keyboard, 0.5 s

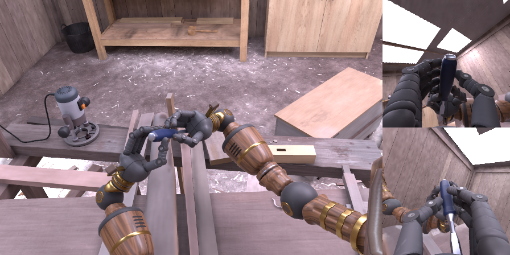R -91 576 657, -61 -42 -67, -55 -39 74, 19, tips 0 -16 144, 23 10 145, 0 21 147, -23 15 147. L -128 551 617, 66 -71 26, 64 35 -68, 26, tips 0 25 145, 23 -16 146, 0 -18 146, -23 -18 147. Camera 1711, -5 65 76, 100 8 0

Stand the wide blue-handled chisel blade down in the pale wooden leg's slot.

R> z12 thumb 0 -15 4 index 0 8 0 middle 0 18 4 ring 0 11 1 L> a1 x15
